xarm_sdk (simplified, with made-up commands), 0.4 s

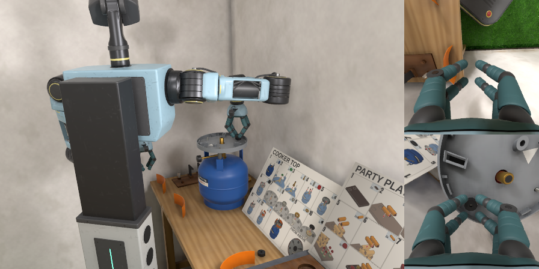R 436 -312 1005, 0 0 -100, 12 99 0, 12, tips 19 -14 131, 19 14 131, -19 15 131, -19 -15 131. L 383 116 848, 0 0 -100, -57 82 0, 12, tips 18 14 131, 19 -14 131, -19 -14 131, -19 14 131. Base. Camera -959 -549 1466, 91 26 -31, 26 -97 -5
right.set_servo_cartesian([436.0, -311.9, 1004.6, 180.0, 0.0, 173.1])
right.set_gripper_position(92)
right.move_thumb(18.6, -14.2, 130.8)
right.move_index(18.6, 14.1, 130.8)
right.move_middle(-18.6, 14.6, 131.2)
right.move_ring(-18.6, -15.2, 131.2)
left.set_servo_cartesian([383.2, 116.2, 847.9, 179.8, -0.2, -145.5])
left.set_gripper_position(91)
left.move_thumb(18.1, 13.8, 131.3)
left.move_index(18.6, -14.3, 131.4)
left.move_middle(-18.6, -13.9, 130.6)
left.move_ring(-18.6, 14.1, 130.7)
base.move(0.0, 0.0, 0.0)

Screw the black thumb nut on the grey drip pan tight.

right.set_servo_cartesian([436.1, -312.0, 1006.6, 180.2, 0.1, 234.8])
right.set_gripper_position(96)
right.move_thumb(18.7, -14.1, 130.9)
right.move_index(18.6, 14.8, 130.8)
right.move_middle(-18.6, 15.2, 131.2)
right.move_ring(-18.6, -15.7, 131.1)
left.set_servo_cartesian([383.4, 116.1, 847.9, 179.8, -0.2, -145.5])
left.set_gripper_position(88)
left.move_index(18.6, -14.3, 131.5)
left.move_middle(-18.6, -14.0, 130.5)
left.move_ring(-18.6, 14.2, 130.7)
